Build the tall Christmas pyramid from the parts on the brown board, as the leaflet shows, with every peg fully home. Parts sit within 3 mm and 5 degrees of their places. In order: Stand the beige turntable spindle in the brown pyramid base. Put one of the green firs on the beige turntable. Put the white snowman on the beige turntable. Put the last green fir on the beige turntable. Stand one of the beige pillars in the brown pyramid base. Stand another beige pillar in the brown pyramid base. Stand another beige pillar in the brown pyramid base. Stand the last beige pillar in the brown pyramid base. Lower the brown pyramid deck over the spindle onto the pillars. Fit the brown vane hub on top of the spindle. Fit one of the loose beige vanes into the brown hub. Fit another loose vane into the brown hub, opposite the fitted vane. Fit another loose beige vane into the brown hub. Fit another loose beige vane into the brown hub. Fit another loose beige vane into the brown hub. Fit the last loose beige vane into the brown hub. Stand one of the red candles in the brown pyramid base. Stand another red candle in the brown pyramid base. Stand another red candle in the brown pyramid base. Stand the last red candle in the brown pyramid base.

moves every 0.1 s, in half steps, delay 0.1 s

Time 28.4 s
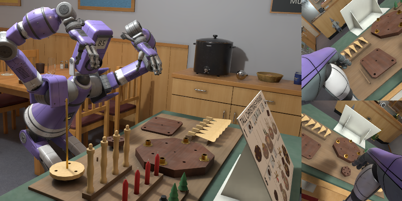C515 R439549565500600500582500442096t515488623i521606624m504606625r487607622e353537573 L500562628500600500418500558096t515512623i521394624m504394625r487393622e506559697

hold
Rm500498500
Ri498500500m500481499r500489501
Ri496500500m500456485r500458494
Ri495500500m502445462r502437467
Rm502458456r503449447
Ri498500500m502482469r502477457
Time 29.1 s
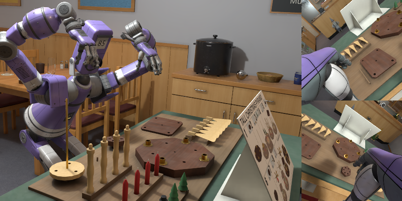C515 R439549565500600500582500442076t515488623i517605624m505553600r488551603e353537573 L500562628500600500418500558096t515512623i521394624m504394625r487393622e506559697

Rr501496479
Rm500499494r500499493
Rm500500495r500500495
Lm500502500
Li498500500m500519499r500511501
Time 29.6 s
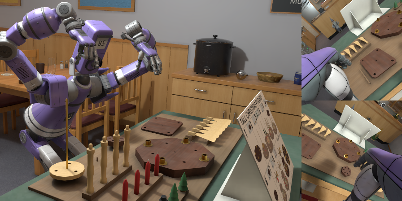C515 R439549565500600500582500442072t515488623i516605624m506544575r490540567e353537573 L500562628500600500418500558096t515512623i521394624m504394625r487393622e506559697

Li496500500m500544485r500542494
Li495500500m502555462r502564467
Lm502542456r503551448
Li498500500m502518469r502524455
Lr501503476
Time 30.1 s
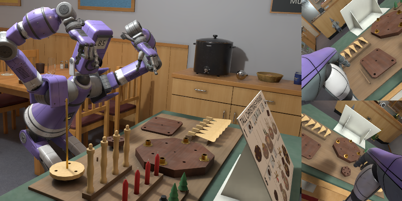C515 R439549565500600500582500442072t515488623i516605624m506544574r490540567e353537573 L500562628500600500418500558072t515512623i516396624m506455585r490460581e506559697

Lm500501494r500500492
Lm500500495r500500496
R494510499500498500500t500506501i500495501 Lr500500498
R486524501500494500500t500511501i500489501
R473546501500488500500t500512501i500489501
